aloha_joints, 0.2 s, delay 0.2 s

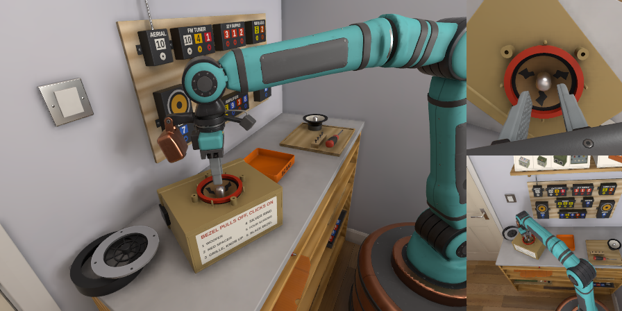R joints -33 11 83 0 85 7, 660 395 990, 1 0 -100, -45 90 0, 34. Camera 377 824 1301, 43 -78 -46, -90 -43 -10
[-0.584, 0.200, 1.446, -0.003, 1.486, 0.122, 0.31]

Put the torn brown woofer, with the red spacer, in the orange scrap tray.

[-0.584, 0.201, 1.479, -0.003, 1.454, 0.122, 0.31]
